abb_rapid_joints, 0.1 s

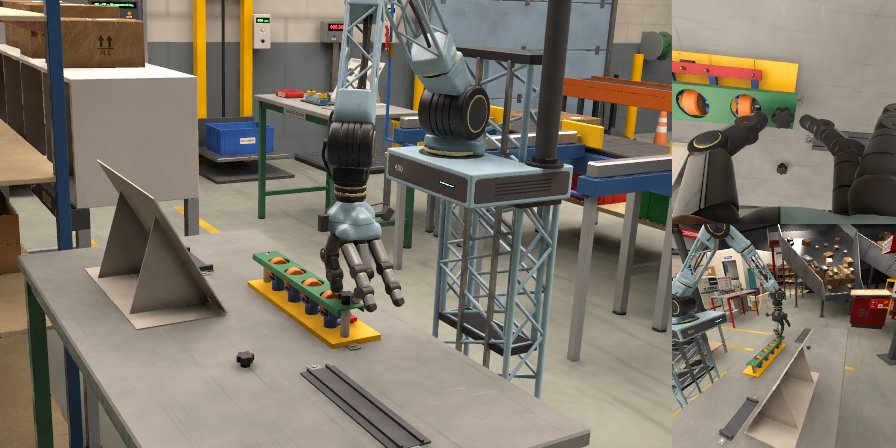R joints -22 38 18 113 -21 32 -40, 547 353 111, 0 0 -100, -7 100 0, 43, tips 0 -35 175, 30 124 157, 0 32 178, -30 125 157. Torso joints 608. Base. Camera 1297 1668 645, -47 -85 -26, -88 47 3
MoveAbsJ [-21.5,37.9,18.1,113.1,-21.1,32.3,-39.6], vmax, fine, tool0;
g_MoveTo 43.2;
Set_thumb [0.0,-34.6,175.4];
Set_index [30.3,124.5,157.2];
Set_middle [0.0,31.9,177.6];
Set_ring [-30.3,124.6,156.6];
Set_torso [608.1];
Set_base [0.0,0.0,0.0];

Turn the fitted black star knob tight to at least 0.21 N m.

MoveAbsJ [-15.7,39.3,25.3,113.0,-28.4,34.1,-60.8], vmax, fine, tool0;
g_MoveTo 42.6;
Set_thumb [0.0,-34.2,175.3];
Set_index [30.3,124.7,157.2];
Set_middle [0.0,31.7,177.7];
Set_ring [-30.3,124.0,157.2];
Set_base [0.0,0.1,0.0];
